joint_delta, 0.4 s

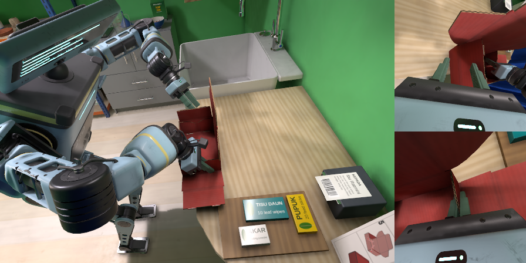R joints 139 34 -123 115 55 -61 96, 568 -164 819, 55 -2 -83, -3 -100 0, 2. L joints 131 43 -98 124 58 -54 88, 534 70 921, 55 -44 -71, -23 -90 37, 50. Torso joints 328. Base. Camera 597 -631 1460, -7 72 -69, 99 -3 -14

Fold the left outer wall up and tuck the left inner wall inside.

R494503497501488507504498 L459438484486429484567501 T502 B500500500
